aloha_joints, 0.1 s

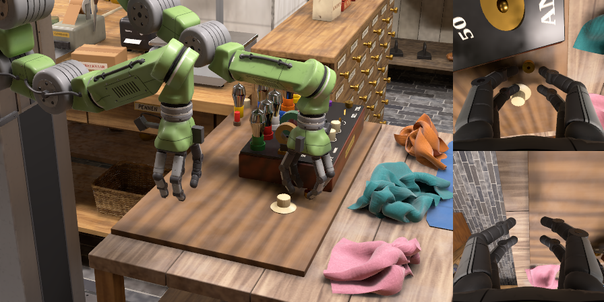R joints 11 -23 94 44 113 156 13, 472 -271 151, 0 0 -100, 0 100 0, 40, tips 18 -28 146, 18 28 146, -18 28 146, -18 -28 146. L joints -17 53 7 32 41 -112 -141, 656 0 48, -2 -6 -100, 97 -26 0, 32, tips 19 24 147, 18 -24 147, -18 -24 147, -18 24 147. Torso joints 741. Base. Camera 1027 -1399 821, -34 84 -43, 93 37 0
[-0.303, 0.930, 0.117, 0.566, 0.707, -1.960, -2.458, 0.25, 0.019, 0.024, 0.147, 0.018, -0.024, 0.147, -0.018, -0.024, 0.147, -0.018, 0.024, 0.147, 0.183, -0.400, 1.648, 0.772, 1.975, 2.720, 0.221, 0.32, 0.018, -0.028, 0.146, 0.018, 0.028, 0.146, -0.018, 0.028, 0.146, -0.018, -0.028, 0.146, 0.741, 0.000, 0.000, 0.000]

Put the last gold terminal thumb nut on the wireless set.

[-0.303, 0.951, 0.079, 0.545, 0.680, -1.908, -2.478, 0.25, 0.019, 0.024, 0.147, 0.018, -0.024, 0.147, -0.018, -0.024, 0.147, -0.018, 0.024, 0.147, 0.184, -0.400, 1.648, 0.772, 1.975, 2.720, 0.221, 0.32, 0.018, -0.028, 0.146, 0.018, 0.028, 0.147, -0.018, 0.028, 0.147, -0.018, -0.028, 0.147, 0.741, 0.000, 0.000, -0.001]
